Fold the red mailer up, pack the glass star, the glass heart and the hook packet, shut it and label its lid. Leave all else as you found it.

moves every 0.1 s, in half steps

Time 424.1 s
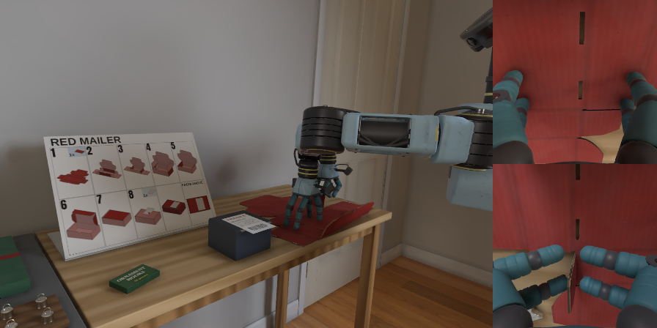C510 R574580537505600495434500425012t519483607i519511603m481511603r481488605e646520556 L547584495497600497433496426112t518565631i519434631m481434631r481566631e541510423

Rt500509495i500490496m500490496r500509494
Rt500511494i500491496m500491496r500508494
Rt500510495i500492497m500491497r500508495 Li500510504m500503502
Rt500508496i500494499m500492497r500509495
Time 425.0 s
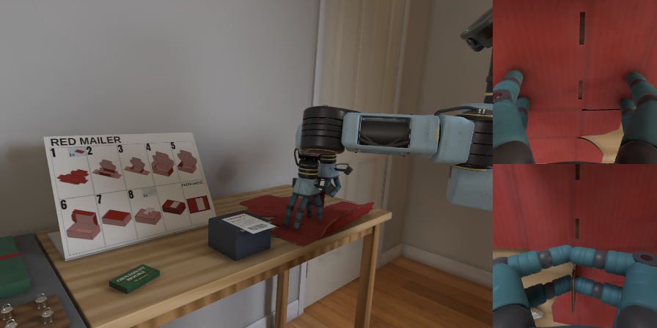C510 R574579537505600496434500425000t519493606i519503603m481505604r481492605e646519556 L547584495497600498433496426112t518565631i519434631m481434631r481566631e541510423

Rm500492494
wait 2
R509502493502500502500 L502516496495498512500
R517502487504500506500 L504514496501498518500
R526502478509500509500 L504514496506496524500m500504501
R532506471509500511500m500492494 L504514496508498525500i500511503
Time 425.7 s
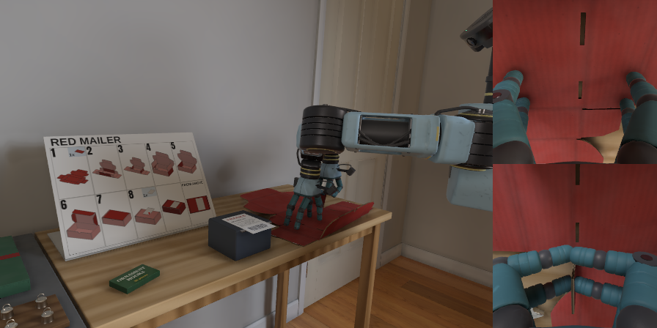C510 R575579536503600497434500425000t519493606i519503603m481505604r481492605e649519557 L547584495494600500434496425112t518565631i519434631m481434632r481566631e540510421

R535512467509500509500 L504514496508498527500
R535520465509500509500e525500512 L504514496508498525500m500498499
R531526463509500507500 L502514498504498522500
R527534462507500507500 Lm500497499
